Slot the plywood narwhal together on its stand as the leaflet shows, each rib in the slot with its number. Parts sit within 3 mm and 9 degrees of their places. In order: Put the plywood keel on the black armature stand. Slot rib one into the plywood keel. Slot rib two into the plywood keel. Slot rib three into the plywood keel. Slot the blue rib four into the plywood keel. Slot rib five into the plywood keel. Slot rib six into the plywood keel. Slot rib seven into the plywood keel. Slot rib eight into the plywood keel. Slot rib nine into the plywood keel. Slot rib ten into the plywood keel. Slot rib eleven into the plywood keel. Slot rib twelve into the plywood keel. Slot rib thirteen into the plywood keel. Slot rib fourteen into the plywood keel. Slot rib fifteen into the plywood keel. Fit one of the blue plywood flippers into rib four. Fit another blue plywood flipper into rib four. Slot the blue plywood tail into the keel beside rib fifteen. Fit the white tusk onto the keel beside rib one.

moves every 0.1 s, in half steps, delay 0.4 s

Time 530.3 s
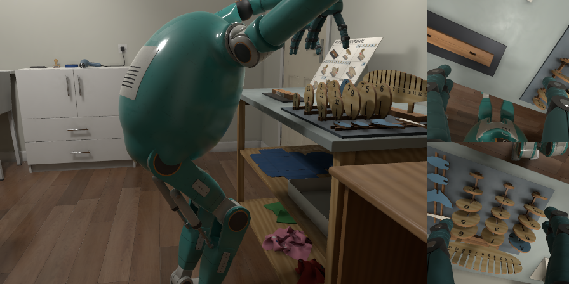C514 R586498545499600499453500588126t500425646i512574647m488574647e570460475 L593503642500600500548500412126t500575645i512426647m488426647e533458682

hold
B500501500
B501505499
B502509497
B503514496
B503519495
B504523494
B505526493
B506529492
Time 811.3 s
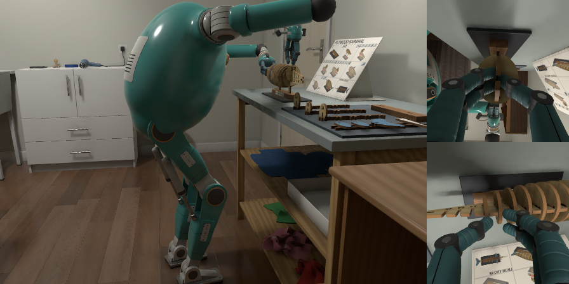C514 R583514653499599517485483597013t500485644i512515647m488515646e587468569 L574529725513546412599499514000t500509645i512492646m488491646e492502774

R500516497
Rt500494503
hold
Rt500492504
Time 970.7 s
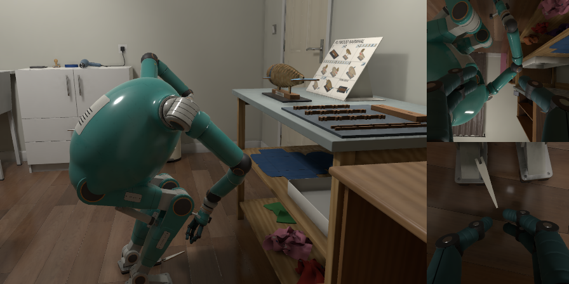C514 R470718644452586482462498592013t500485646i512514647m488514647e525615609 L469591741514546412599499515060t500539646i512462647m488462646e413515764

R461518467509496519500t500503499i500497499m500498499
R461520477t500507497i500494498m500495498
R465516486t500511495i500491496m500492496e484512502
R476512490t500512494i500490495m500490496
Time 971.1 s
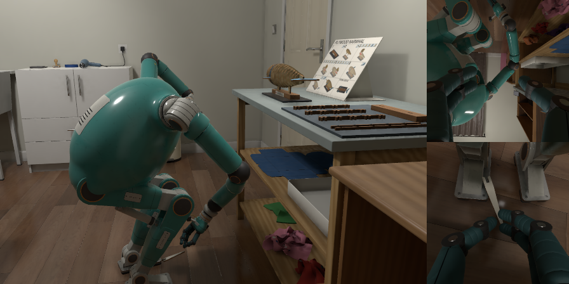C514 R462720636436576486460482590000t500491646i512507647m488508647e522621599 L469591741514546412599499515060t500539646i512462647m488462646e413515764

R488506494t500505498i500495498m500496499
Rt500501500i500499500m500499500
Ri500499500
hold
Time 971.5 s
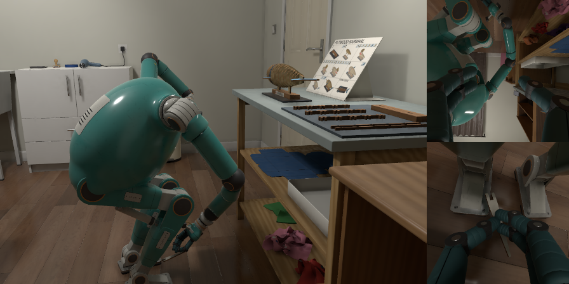C514 R453724630431571488460476588000t500496644i512503646m488504646e517626595 L469591741514546412599499515060t500539646i512462647m488462646e413515764

Rt500501499
Rm500499500
hold
Rt500502499
Rm500498499
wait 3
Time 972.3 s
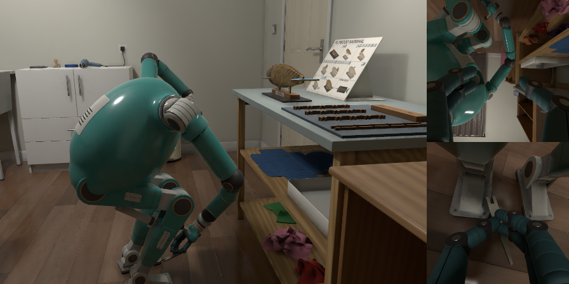C514 R452725630431571488460476588000t500495645i512504647m488504646e516626595 L469591741514546412599499515060t500539646i512462647m488462646e413515764

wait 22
R498504504
R496508505
R497508502
R498506501
hold
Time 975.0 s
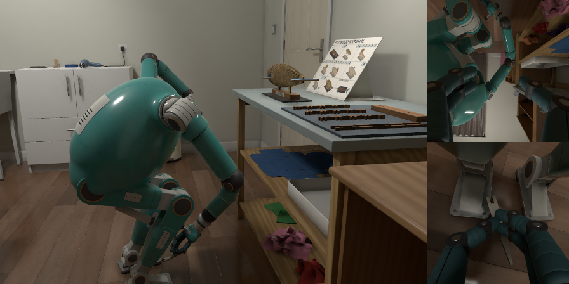C514 R452725630431571488460476588000t500495645i512504647m488504646e516626595 L469591741514546412599499515060t500539646i512462647m488462646e413515764

R500502500
R500504500
hold
R500500500t500503499
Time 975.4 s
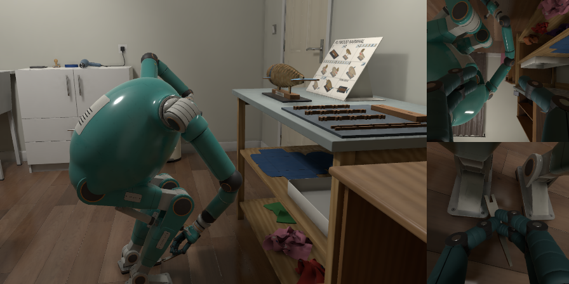C514 R452726630431571488460476588000t500495645i512504647m488504646e515627595 L469591741514546412599499515060t500539646i512462647m488462646e413515764

hold
hold
Rt500502499
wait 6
R500502500
R504502502
R506502505
R510502507
R513502511
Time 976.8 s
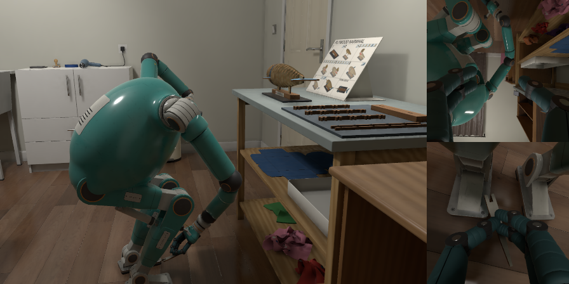C514 R452727630431571488460476588000t500495645i512504647m488504646e514627595 L469591741514546412599499515060t500539646i512462647m488462646e413515764

R515502511
R515502511
R515502511
R513502511
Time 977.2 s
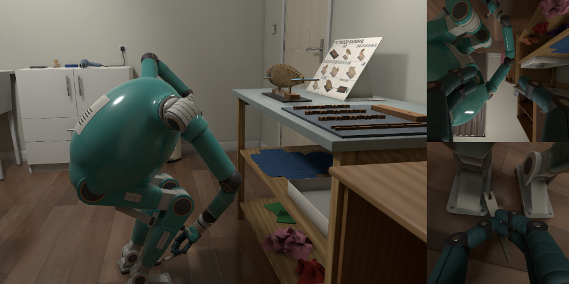C514 R453727632431571488460476588000t500495645i512504647m488504646e514627596 L469591741514546412599499515060t500539646i512462647m488462646e413515764

R509502506
hold
hold
hold
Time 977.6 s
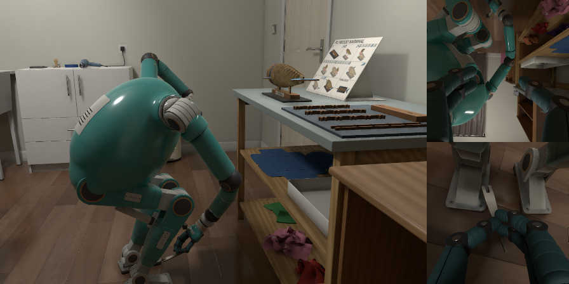C514 R456727634430571488460476588000t500495645i512504647m488504646e514627597 L469591741514546412599499515060t500539646i512462647m488462646e413515764

hold
hold
hold
hold
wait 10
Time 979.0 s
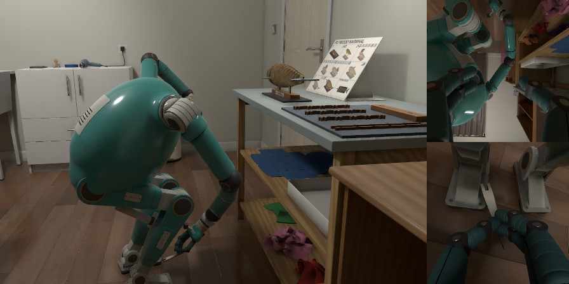C514 R456727634431571488460476588000t500495645i512504647m488504646e514627598 L469591741514546412599499515060t500539646i512462647m488462646e413515764

hold
hold
hold
hold
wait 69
